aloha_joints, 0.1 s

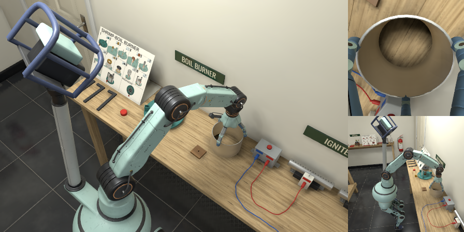R joints 17 32 81 3 58 -19, 532 -167 100, 1 0 -100, 100 1 1, 142, tips 0 -83 145, 72 41 145, -71 41 146. Torso joints 254. Base. Camera -353 -553 1330, 50 41 -76, 63 -77 0
[0.302, 0.552, 1.417, 0.058, 1.015, -0.338, 1.00, 0.000, -0.083, 0.145, 0.072, 0.041, 0.145, -0.071, 0.041, 0.146, 0.254, 0.000, 0.000, 0.000]

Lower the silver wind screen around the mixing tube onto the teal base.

[0.303, 0.548, 1.414, 0.057, 1.023, -0.337, 0.94, 0.000, -0.053, 0.151, 0.029, 0.017, 0.151, -0.028, 0.017, 0.151, 0.254, 0.000, 0.000, 0.000]
